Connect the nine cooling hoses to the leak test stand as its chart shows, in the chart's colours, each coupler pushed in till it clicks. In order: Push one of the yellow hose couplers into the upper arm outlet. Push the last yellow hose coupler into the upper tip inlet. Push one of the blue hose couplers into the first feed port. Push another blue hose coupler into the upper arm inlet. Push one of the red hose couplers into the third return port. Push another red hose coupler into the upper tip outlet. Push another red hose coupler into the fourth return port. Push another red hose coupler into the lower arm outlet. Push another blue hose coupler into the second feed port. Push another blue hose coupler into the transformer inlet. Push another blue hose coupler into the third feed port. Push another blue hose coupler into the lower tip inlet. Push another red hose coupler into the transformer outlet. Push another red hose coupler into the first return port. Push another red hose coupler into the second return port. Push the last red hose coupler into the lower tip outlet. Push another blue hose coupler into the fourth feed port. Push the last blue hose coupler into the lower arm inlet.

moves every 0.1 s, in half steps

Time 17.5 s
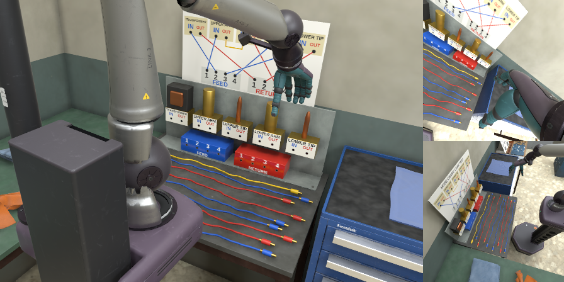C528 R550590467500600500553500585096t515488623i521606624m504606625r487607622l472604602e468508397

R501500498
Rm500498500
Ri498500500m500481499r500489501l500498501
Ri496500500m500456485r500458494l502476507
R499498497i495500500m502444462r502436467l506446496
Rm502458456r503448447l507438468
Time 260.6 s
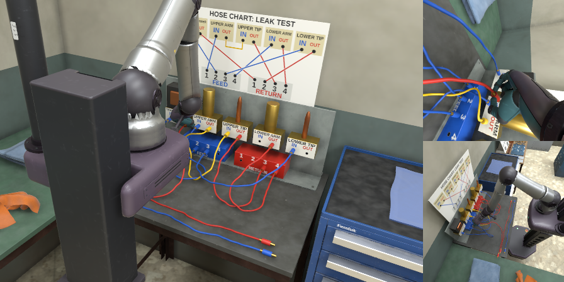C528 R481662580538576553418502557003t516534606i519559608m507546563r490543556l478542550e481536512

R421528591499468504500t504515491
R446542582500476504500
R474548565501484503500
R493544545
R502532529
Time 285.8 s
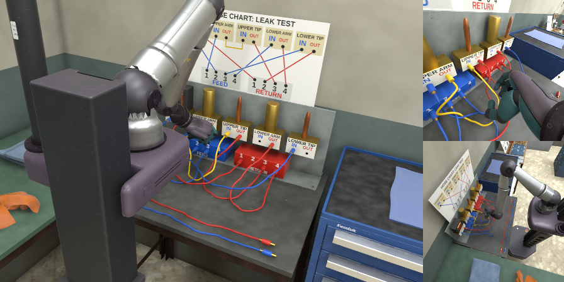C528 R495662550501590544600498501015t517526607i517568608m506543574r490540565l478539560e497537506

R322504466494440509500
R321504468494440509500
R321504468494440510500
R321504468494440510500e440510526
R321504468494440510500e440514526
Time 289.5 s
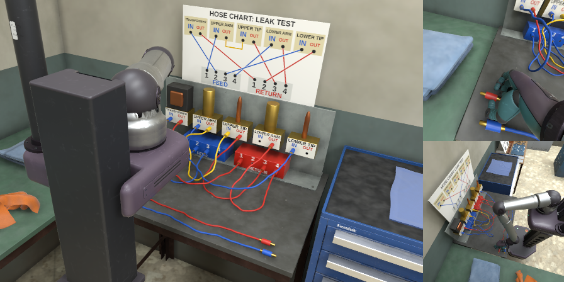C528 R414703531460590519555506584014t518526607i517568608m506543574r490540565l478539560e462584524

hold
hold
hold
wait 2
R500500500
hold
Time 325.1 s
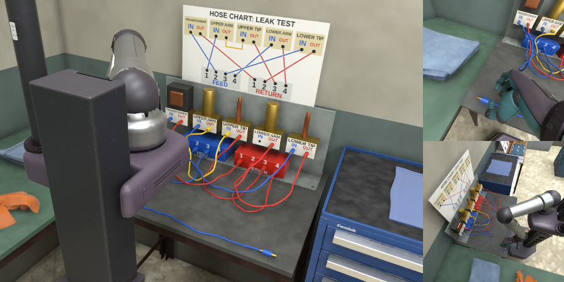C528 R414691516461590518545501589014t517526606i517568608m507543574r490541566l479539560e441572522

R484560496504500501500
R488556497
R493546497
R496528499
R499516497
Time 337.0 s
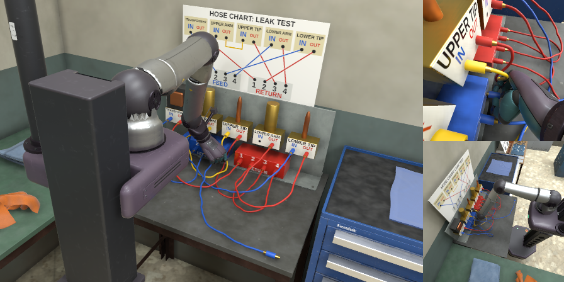C528 R514696575504584554579531447001t511536605i518558608m507545563r490544556l478542551e496569517

R514498519509490495500
R514494519500488500500
R516492519494488504500
R514492519492494503500
R512492520497502501500
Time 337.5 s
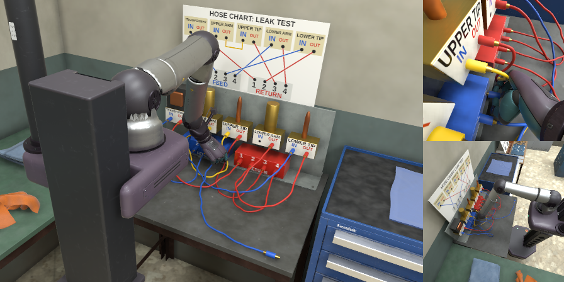C528 R514696575501584554581531450001t511536605i518558608m507545563r490544556l478542551e496569516

hold
hold
hold
hold
R503498503t510522487i506477484r500499500
R505494504503496499500t508512495i503486491m500499504r500498503l501499502
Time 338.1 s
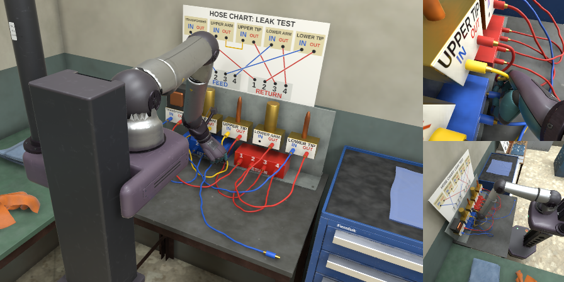C528 R514696575502584554580531449001t511536605i518558608m507545563r490543556l478542551e496569517

R502494501503494499500t507499501i500501498m500498507r500496505l501499503
R501494496t505491502i499509500m500499506r500498508l501498507
Rt506490502i499510500m499500506r500499507l500499504
R499496491503496499500t504490501i499509500m499500505
R494498483506494496500t501497500i499506500l500500502
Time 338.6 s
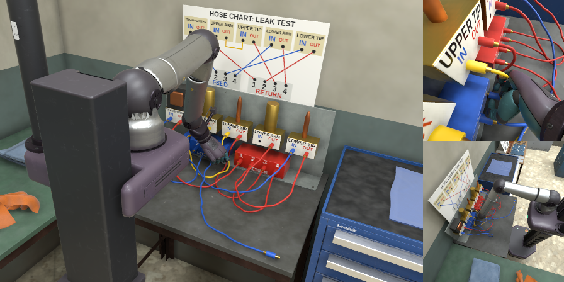C528 R514695575501583555582531451015t518526607i517568608m506544572r490540565l479540557e495567517

R487500473511492494500t500500499m500500503r500500501
R483500467514492493500t499502499i500501500
R483500466516492493500l500500501e465490512
R487500473513494494500i500499500
Ri500498500
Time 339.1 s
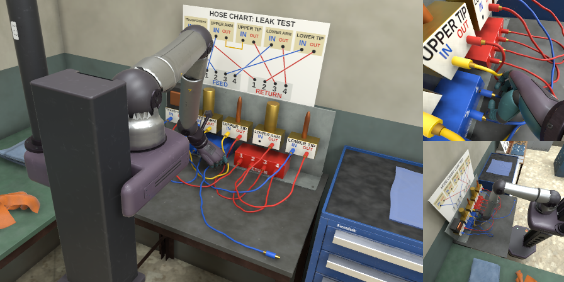C528 R512695570502579562585531458016t517526606i517571608m506544575r490540566l478539559e490565518

Ri500498500
Ri500498500
Ri500498500
hold
R501498498
Ri500499500
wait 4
R502504501499500502500t500507500i500495500
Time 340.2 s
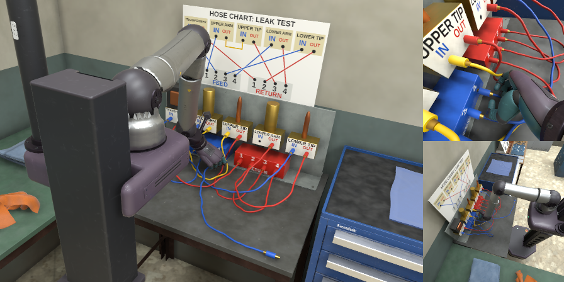C528 R511695570502578563586531459014t517526606i517567608m506544575r490540566l478539559e489565519

R503508503t500510500
R503508503i500495500
Rt501500500i501495500
Rt500498500i500495500
Rt500498500i501495500
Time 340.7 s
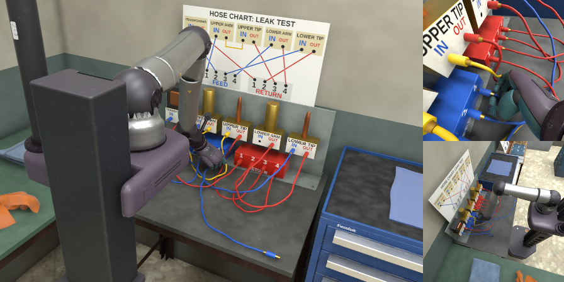C528 R511696570502578563586531459004t518533606i518560608m506543574r490540566l478539559e490566519

Rt500502500
Rt500499500i500499499
Rt501504498i501495497m500500499r500500499l501500499
Rt500502500i500499500m500501500r500501500l501500500
Rt500504498i500496498m500500499r500500499
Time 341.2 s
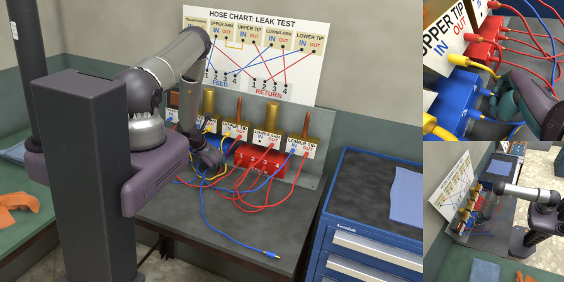C528 R511696570502578563586531459000t518535606i519556607m506543573r490540566l479539559e490566519

Rt500507496i501492496m500500497r500500497l500500498
Rt501509495i502491495
Rt501507497i502493497m500500497r500500497
Rt501505498i501495498m500500497r500500497l501501498
R504496506t500504499i500496499m500500497l501501498
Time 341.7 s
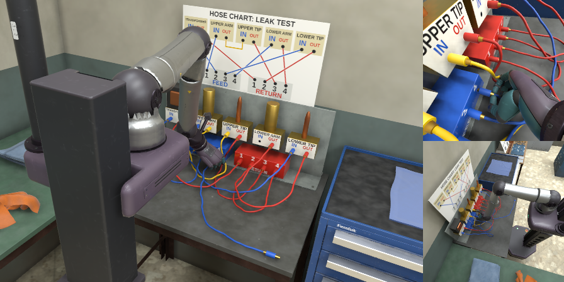C528 R511696570502578563586531459000t518537605i520555607m506544569r490540562l479540556e490566519

R507492514t500503499m500500497r500500497l501501498
R510492517t500502500i500497500m500500497r500500497l500500498
R512492520t500501500i500498500m500501498r500501498l500500498
R513492522m500501500l500500499
Rt501500500i500499500m500500502r500501501l500500501
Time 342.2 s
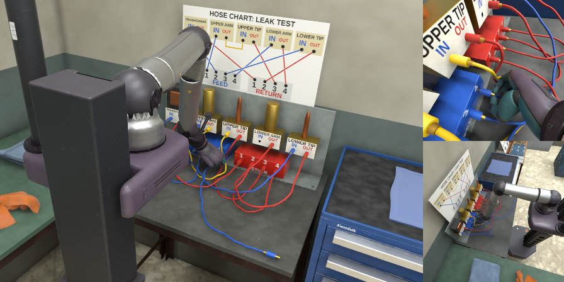C528 R512696571502578562585531458000t517536605i519556607m506544566r490541559l479541553e490566519

Rm500499503r500500502l500499502
R510492519m500499503r500500503l500499503
R509490516i500498500
R506490517t501502500i500497500l501500500
R507490516i500496500m500501499r500501499
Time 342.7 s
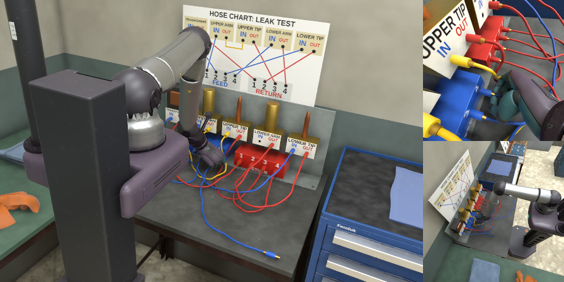C528 R512696571502578563585531458000t517536605i519556607m506543569r490541562l479540556e490566519

R508492512m500501498r499501498l500501498
R509494510
R512498513
Rt501501500i501498500
R507500516i500498500m500500501r500500501
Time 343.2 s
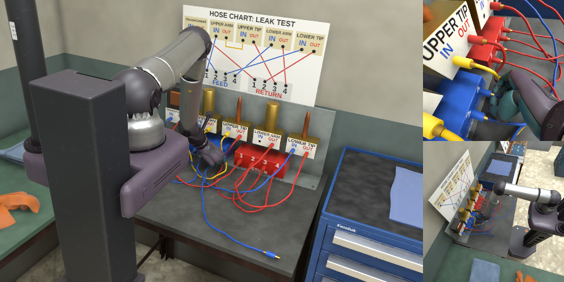C528 R512696572502578562585531458000t517536606i519555607m506544567r490542560l478541554e490566519

R507498516t501501500i500499500m500500502l501499501
R507496516r500499502l501499502
Ri500498500m500500502
Rt501502500i500497500
Rt501503499i501496499m500500498r500501499l500501498
Rm500500497r500501498
Rr500501497
Rm500500497r500501497l500501498
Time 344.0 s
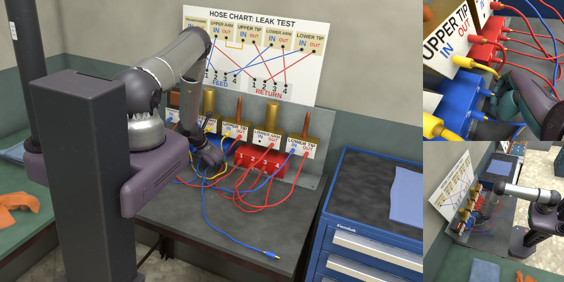C528 R512696572502578562585531458000t517536605i519556606m507544567r490542559l478541554e490566519

R509494514t501504499l500501498
Ri501495499m500501498r500501498l500501498
R501500498500500500500
R502498501t501502500i500498500r499500500l500499500
R503496503503496499500t500496502i499504501m500499505r500498503l501498503
R502496501t500492501i498511501m500498508r500498507l501498506
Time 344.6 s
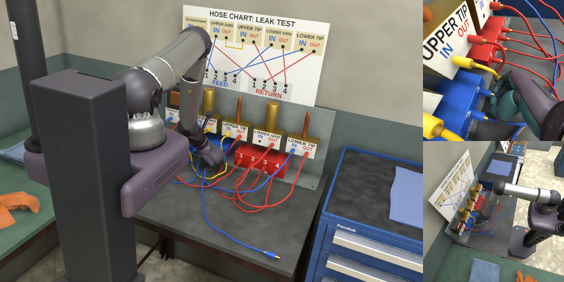C528 R512696572502578563585531458000t517536606i519556606m507544565r490542558l478541553e490566519

R501496498503494499500t500490502i498512501m500499505r500499505l501499504
R500496494i498512501m500500502r500500504
R499496491500496500500t500497500i499507501m500501504r500500504l500500502
R498482488500496500500r500500504
R497460486500496500500r500500505
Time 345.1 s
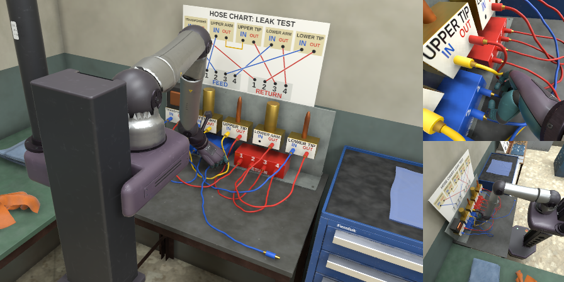C528 R512695572501577563587531461016t517526607i517570608m507544574r490540565l478539558e490565519

R493424480499494497500r500500504l500500501
R489390472495492496500i500499500r500500501
R489360461491488494500r500500498
R493344448490484492500i500498499r500500498
R513358423484476487500i500497499r500500498
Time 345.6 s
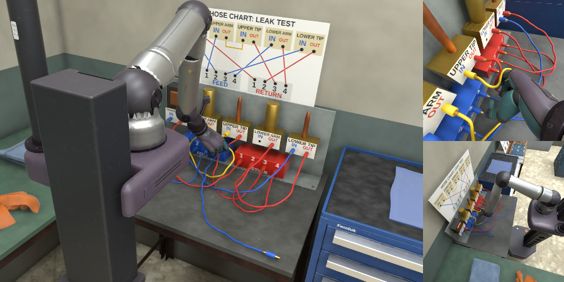C528 R510675566499579561589528465016t517526607i517571608m507544575r490540567l478539559e489545513

R541390396475466482500
R567432374468456477500i500497500
R584466359465452475500
R590488353463450475500i500499500
R590498353463448475500
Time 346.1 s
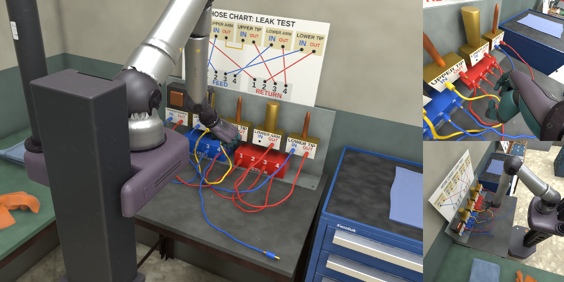C528 R521661543497590544599510487014t517526607i517567608m507544575r490540566l478539559e492528503

R590502353463448475500i500501500
R590502353463448475500
R590502353463448475500
R588502352463448475500
R588504354465448475500
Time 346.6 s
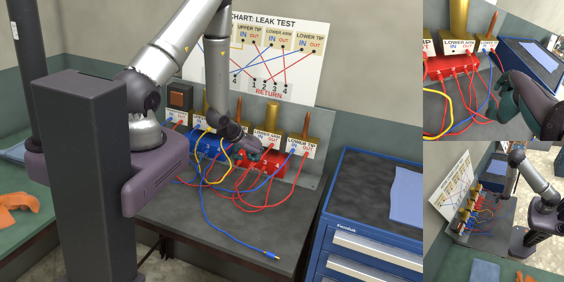C528 R539662514502598519598494521015t517526607i517568608m507544575r490540566l478539559e504526494

R586504353465448475500
R586506353465448475500
R586506353463448475500
R578514357463450475500
R568526361463450475500
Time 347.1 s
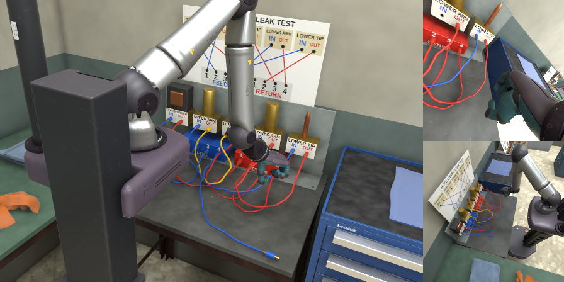C528 R556664485515599497583489555015t517526607i517568608m507544575r490540566l478539559e517530484

R544550373463448473500
R517580386463448473500
R489606397465448475500
R469622404466450476500
R458614406471458480500
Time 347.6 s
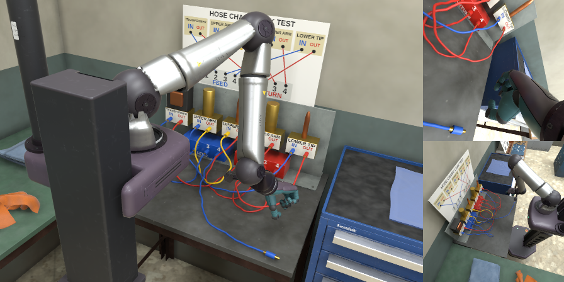C528 R561678463535592482557494582015t517526607i517568608m507544575r490540566l478539559e530553485

R454594409477468482500
R457562418485480488500
R466536433
R476518456
R486508475498498499500
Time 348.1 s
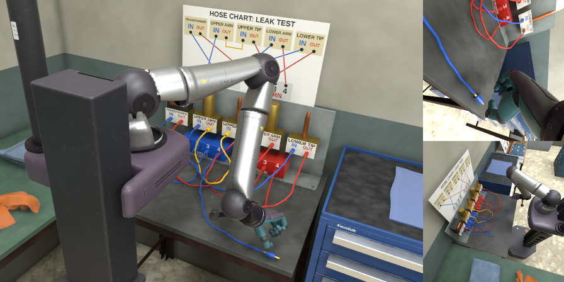C528 R554691448545587479544499590015t517526607i517568608m507544575r490540566l478539559e535575483

R494502489
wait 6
R496500499
hold
hold
hold
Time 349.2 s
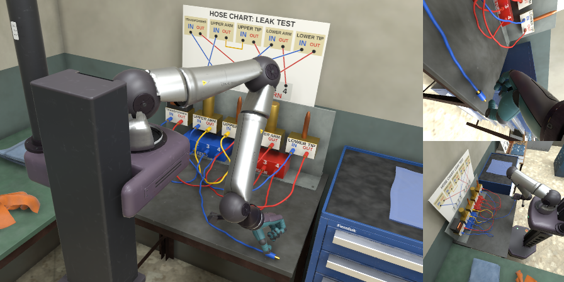C528 R553692447545587479544499590015t517526607i517568608m507544575r490540566l478539559e535576482

R497504501498502493500
R496510500493504486500
R495522502488506476500
R493530502483508467500
R491538501482508465500
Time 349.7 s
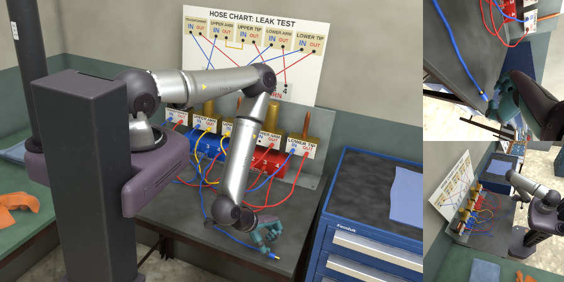C528 R553695447554579472546500589015t517526607i517568608m507544575r490540566l478539559e534581484

R491540501481508467500
R494540500485506473500
R494536498488506480500
R496526499
hold
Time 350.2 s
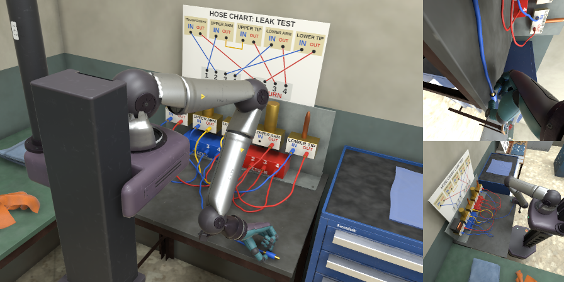C528 R552701447564567463550500587015t517526607i517568608m507544575r490540566l478539559e531593487

R498506499499500497500
hold
hold
R499500497
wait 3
R499500497
Rt501499500
hold
R499500497
hold
hold
R499500497t501505500i501495500
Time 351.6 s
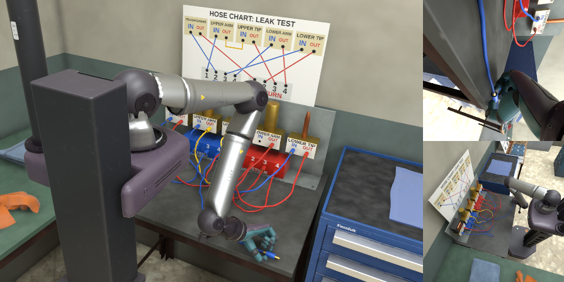C528 R552702447565567463550500587015t517526606i517568608m507544575r490540566l478539559e530594487

hold
Ri500495500
Rt500502500i500495500
Ri500495500
Rt500497500i501495500
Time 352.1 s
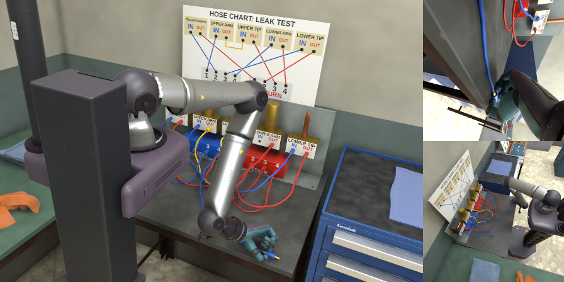C528 R552702447565567463550500587007t517531606i518561608m507544575r490540566l478539559e530594487

Rt500496500i501495500
Ri501495500
Ri500495500
Ri500495500
Ri500499500
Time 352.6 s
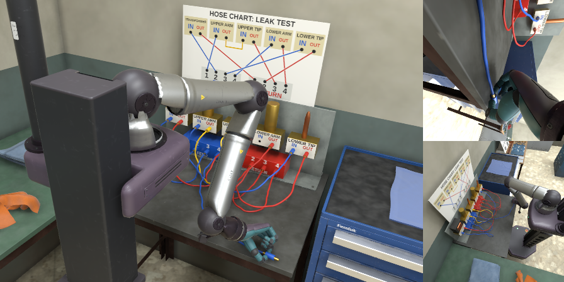C528 R552701447565567463550500587008t517527606i519556608m507544575r490540566l478539559e530594487

Rt500508498i501494497m500500498r500500499
Rt502515494i503488492m500500497r500500497l501500498
Rt502520491i504483488m500500497
Rm500500497r500500497l501501497
Rt502519489i504480486m500500497r500500497
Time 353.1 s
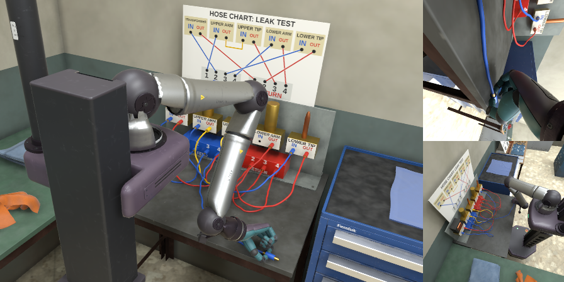C528 R552701446565567463550500587005t517531607i518557609m507544571r490540563l479540557e530594487

Rm500500497l501501498
Rm500500497r500500497l500500498
hold
Rm500500497r500501497l500500498
hold
Rm500500497r500501497l500501498
hold
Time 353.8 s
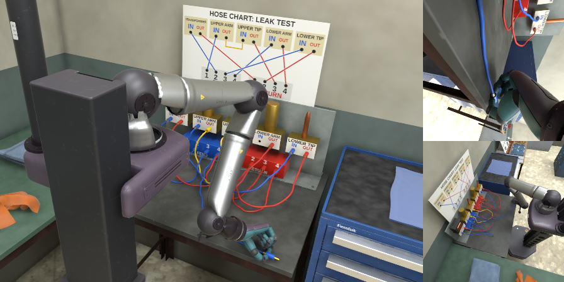C528 R552701446565567463550500587004t518532607i519557609m507544565r490541557l478541552e530594487

Rm500501498r500501498l500501498
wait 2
R506488513500498500500
R513468527500496500500
R524438548498488499500
R530412561496480500500t501514491i503483489m500500499r499501499
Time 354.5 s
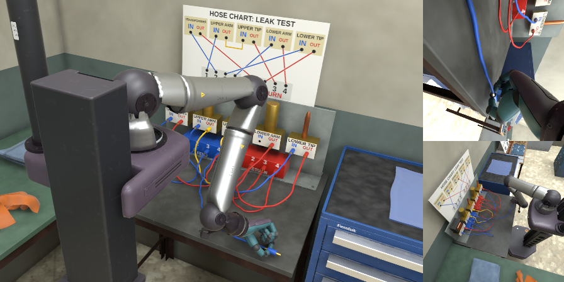C528 R554698450565567464548500588005t518532608i519557609m507545563r490542556l478542551e530589489

R531396568494470500500t500509494i502487492m500500498l500501499
R531388568491462501500t500507495i502488493m500500499e467378541
R530388566489456500500
R527392562488454502500t500509494i503486492l501499500
R522402565488452502500t500511493i500484490
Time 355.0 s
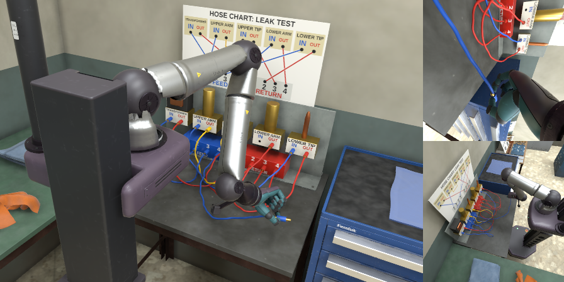C528 R561677464572565477525506597004t518532607i521557609m507545562r490543555l478543550e523567497

R514414568488452502500t501512492i501483488
R505432579489450500500t501512492i504483489
R495448588489450500500t501513492i503483488
R486466600488450502500t501515491i504481487
R479480608488450502500t501513491i504483488
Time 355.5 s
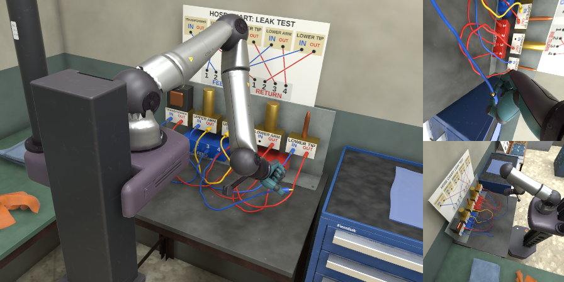C528 R562665478576565495496513599005t518532608i518557609m507545562r490543555l478542550e513553503

R475488613488450502500t500511493i503484490
R473492616489450500500t500513491i504483488
R473494616488450502500t499511493i503484490
R473494618488450502500t500513491i503483488
R472494616488452502500t500515491i504481487
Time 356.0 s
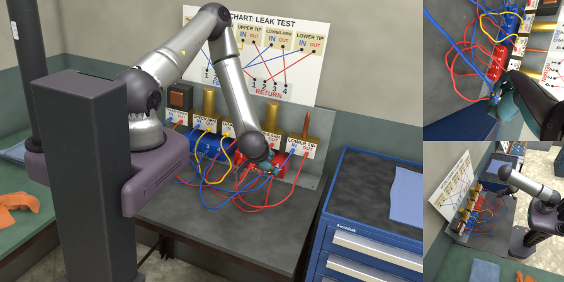C528 R558663503573567517461521589004t518532607i519557609m507545562r490543555l478542550e502548509

R473494616489452500500t501516489i504479485
R473492616489450500500t501517488i504479484
R473492616488450502500l500500501
R473492618488450502500t501517489i505479485
R475494617488450502500
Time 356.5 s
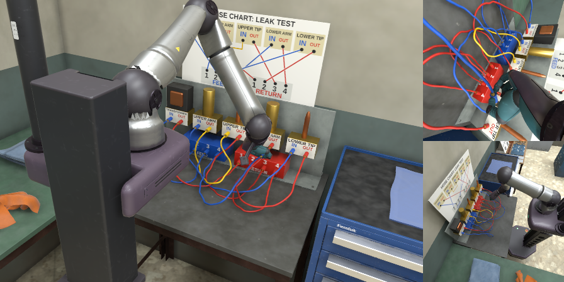C528 R552662527564569534434527570004t518532608i518557609m507545562r489543555l478542551e493545512

R476498620488450502500e469516518
R480506621488452502500
R489522616489458500500
R498538604492468499500
R503544581496478500500
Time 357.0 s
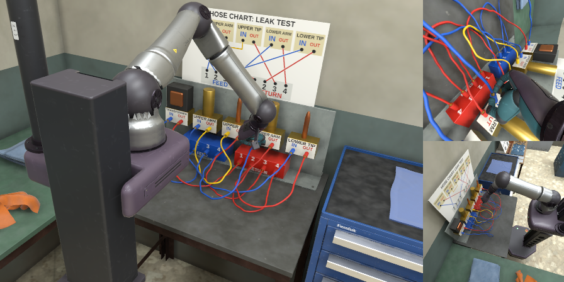C528 R549665551551573546416531545004t518532608i518557609m507545562r489543555l478542551e489550515

R506542556
R508532535500494500500
R507524520t500516489i504480486
Rt499511493i503484490r500501500l500500499
Rt499507495i503487492
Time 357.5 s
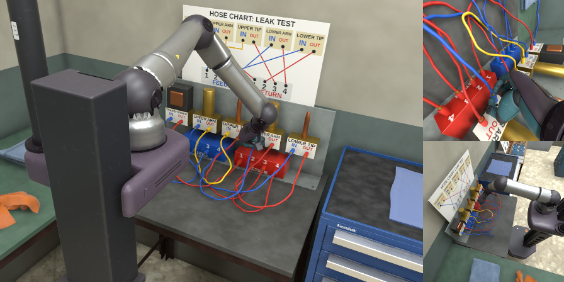C528 R550671559549573548414531540004t518532608i519557610m507545562r489543555l478542551e491558517

hold
Rl501500500
hold
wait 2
R501500503500498500500
R504500506500496500500
